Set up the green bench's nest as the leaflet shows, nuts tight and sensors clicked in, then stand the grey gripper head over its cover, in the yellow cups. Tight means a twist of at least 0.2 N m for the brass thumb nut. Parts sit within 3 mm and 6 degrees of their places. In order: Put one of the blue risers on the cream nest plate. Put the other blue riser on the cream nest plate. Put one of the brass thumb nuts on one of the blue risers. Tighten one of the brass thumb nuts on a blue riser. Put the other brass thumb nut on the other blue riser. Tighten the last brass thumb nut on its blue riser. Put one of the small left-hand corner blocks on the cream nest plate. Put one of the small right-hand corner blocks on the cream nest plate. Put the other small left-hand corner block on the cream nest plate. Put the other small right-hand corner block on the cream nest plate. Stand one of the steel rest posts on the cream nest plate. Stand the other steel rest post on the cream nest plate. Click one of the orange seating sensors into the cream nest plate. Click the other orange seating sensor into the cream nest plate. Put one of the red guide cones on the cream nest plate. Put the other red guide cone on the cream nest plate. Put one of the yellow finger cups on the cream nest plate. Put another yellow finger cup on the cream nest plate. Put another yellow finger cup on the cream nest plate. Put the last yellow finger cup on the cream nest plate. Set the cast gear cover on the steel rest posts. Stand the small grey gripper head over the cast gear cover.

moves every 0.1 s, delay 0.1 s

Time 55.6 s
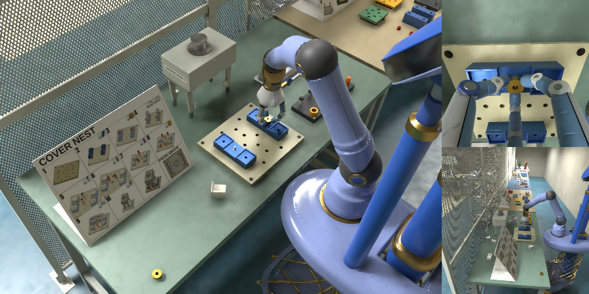C550 R535771512500600500528500404019t500482646i515509645m484508646e550658449

Rt500510495i486495493m513491492
Rt500501500i499500500m501500500
Rt500499500i501500500m499500500
Rt500499500i501501500m499500500
Rt500499499i501501499m498501499
Rt500498500m497501500
Rt500495500i503503500m495503500
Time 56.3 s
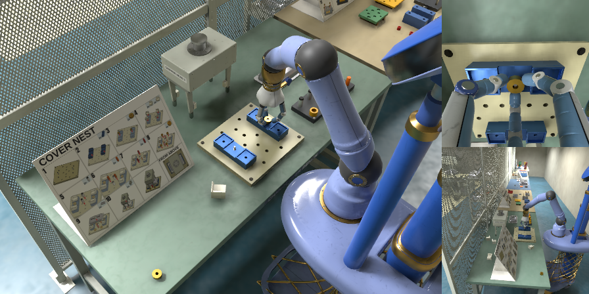C550 R535770512500600500528500404024t500479646i518509646m483509646e550658449

Rt500495500i504504500
Rt500497500i503503501
hold
R500498500500493501500e497501497
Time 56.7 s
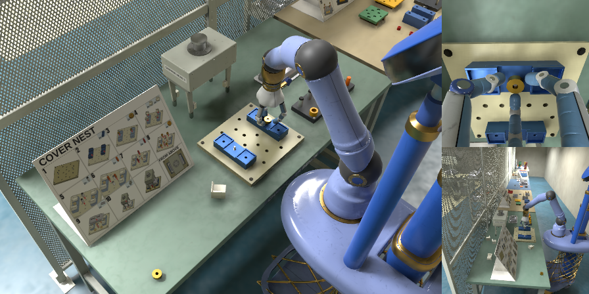C550 R535771512500600500528500404034t500475646i522513646m478512646e550658449

R500494501500481501500
R500492500500466500500
R501493501500453500500
R500496500500446501500
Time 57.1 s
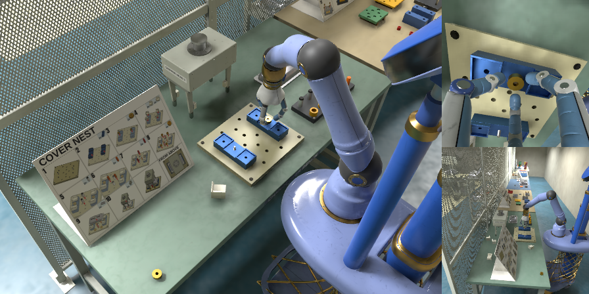C550 R535768512500600500560500420035t500474646i522513647m478512646e551658448

R499498500500444501500
R500499500500442501500
R500499500500442501500
R500499500500442500500
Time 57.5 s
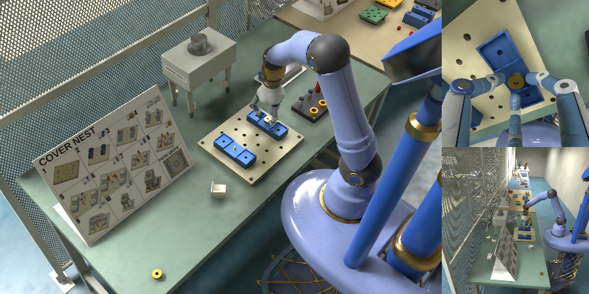C550 R535768512500600500598500478035t500474646i522513647m478512646e557656451

R500500500500443500500
R500500500500443501500
R500500500500442501500
R500499500500443501500
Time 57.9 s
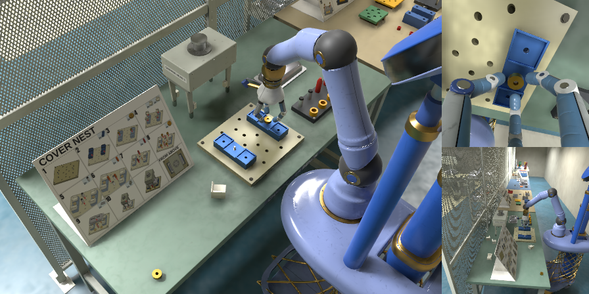C550 R535768512500600500575500566035t500474646i522513647m478512646e561655453

R500500500500443500500
R500500500500443500500
R500500500500443500500
R500499500499442500500
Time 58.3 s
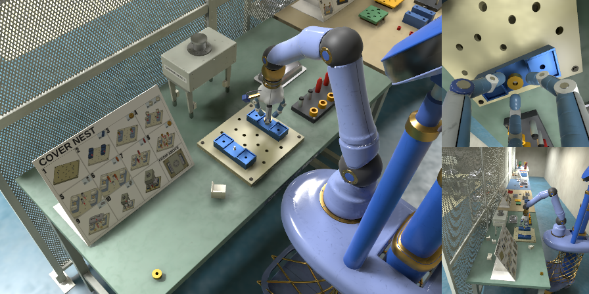C550 R535768512500600500502500600035t500474646i522513647m478512646e565654455

R501500500499442500500
R500500500500443501500
R500500500500443501500
R500499500500442500500
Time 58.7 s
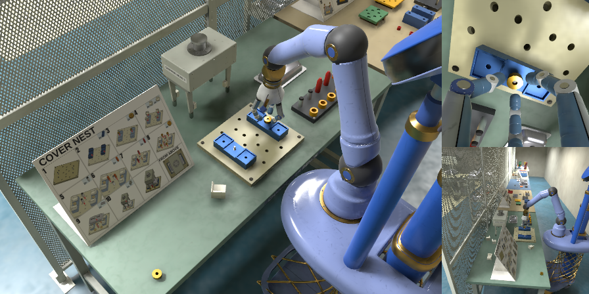C550 R535768512500600500435500576035t500474646i522513647m478512646e568654457

R500500500500443500500
R500500500500443500500
R500500500500443500500
R500500500499443500500
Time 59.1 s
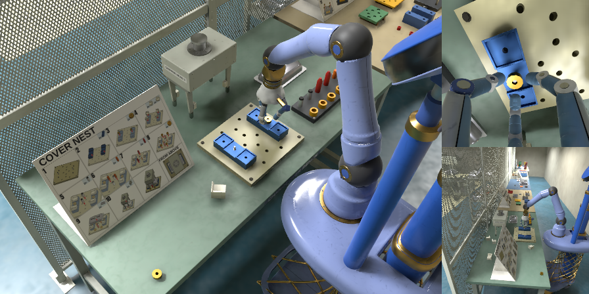C550 R535768512500600500400500492035t500474646i522513647m478512646e571654459

R501500500499442500500
R500500500500443500500
R500500500500443500500
R500500500500443500500
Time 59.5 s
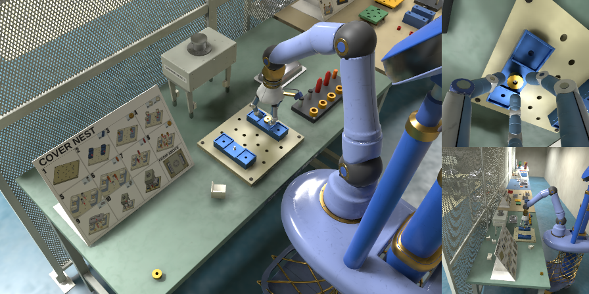C550 R535768512500600500439500421035t500474646i522513647m478512646e574654461

R500499500500443501500
R500500500500442501500
R500502500500443500500
R500505500500449500500
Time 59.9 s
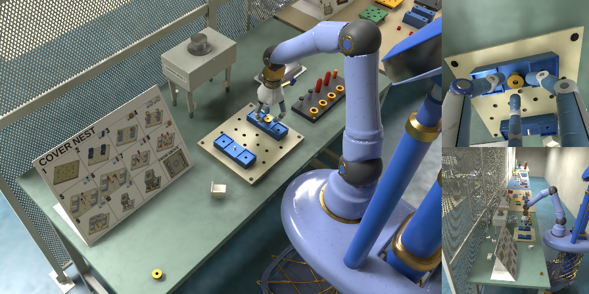C550 R535768512500600500517500402035t500474646i522513647m478512646e577654463

R500508500500459500500e509505512
R501507500500472500500e510505512
R500503500500487500500
hold
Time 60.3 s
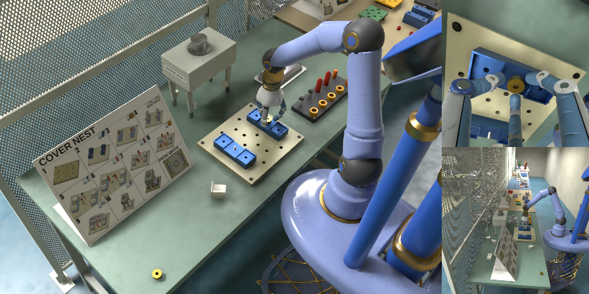C550 R535771512500600500564500423035t500474646i522513647m478512646e581656467

R500500499
hold
Rt500504500i496497500m504498500
hold
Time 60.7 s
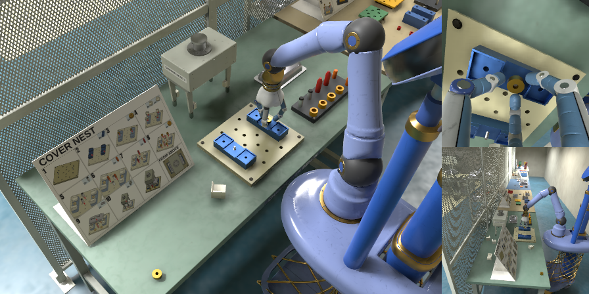C550 R535771512500600500565500424035t500474646i522513647m478512646e581656468

Rt500504500i496497500m504498500
Rt500504500i496497500m504498500
Rt500504500i496498500m504498500
Rt500504500i499500500m504498500
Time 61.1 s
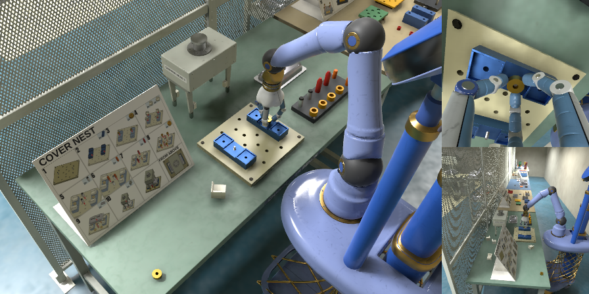C550 R535771512500600500565500424024t500480646i518510647m483510647e581656468

Rt500503499i495497498m505497498
Rt500510495i484491491m514492492
Rt500514493i479488488m519489488
Ri481489489
R500499500500507500500e503501502
R499499500500519500500m517490490
R499499500500534501500
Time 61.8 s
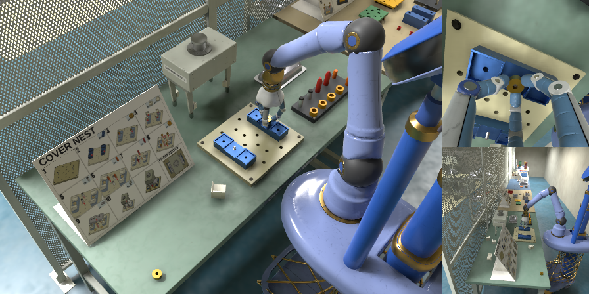C550 R535771512500600500562500422020t500482646i516509646m485509646e581656468

R500499500500547500500m516489490
R500499500500555500500t500515492i479488487m519487488
R500499500500558500500t500517491i477487485m521486486
R500499500500558500500t500519490i475485483m523485484
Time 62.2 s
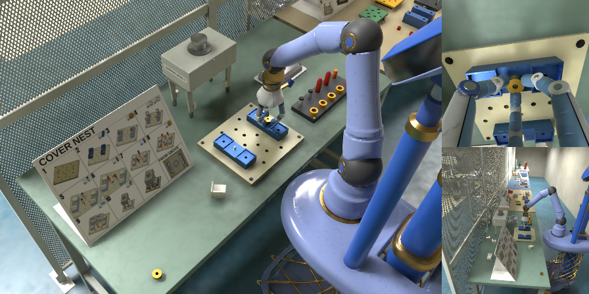C550 R535771512500600500506500400020t500482646i516509646m485509646e579656466

R500499500500557500500
R500499500500557500500t500519489
R500499500500558499500
R500499500500559499500
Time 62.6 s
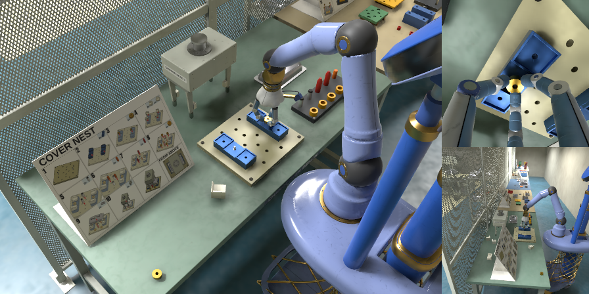C550 R535771512499600500430500428019t500482646i515509646m485509646e575655464

R500499500500558500500
R500499499500557500500
R500499499500557500500
R500499499500558499500
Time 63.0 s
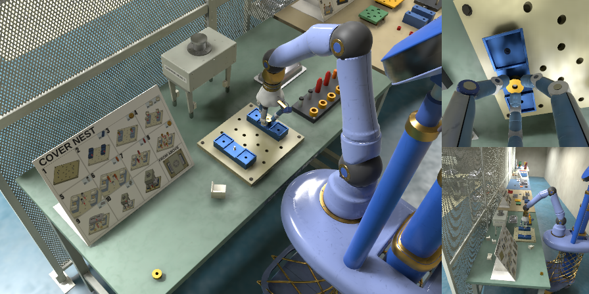C550 R535771512500600500400500504019t500482645i515509646m485509646e571655461

R500499499500558499500
R500499499500557500500
R500499499500557500500
R500499499500557500500i477485484
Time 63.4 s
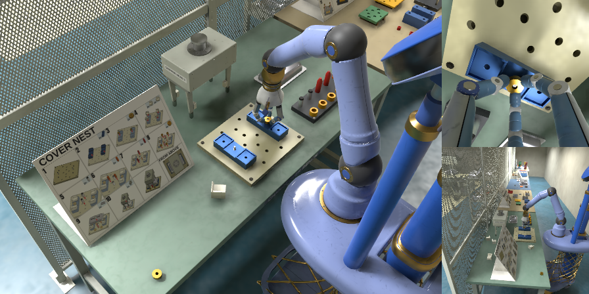C550 R535771512500600500436500577019t500482645i515509646m485509646e568655459

R500499499500558499500
R500499499500558499500
R499499499500557500500
R499499499500557500500
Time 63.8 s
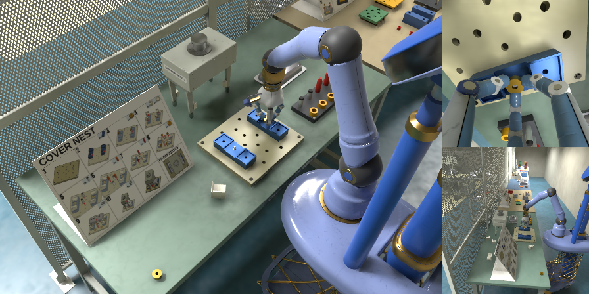C550 R535771512501600500514500599019t500482645i515509646m485509646e564655457

R499499499500557500500
R499499499500557499500
R499499499500558499500
R499499500500557500500i477484484m523484484
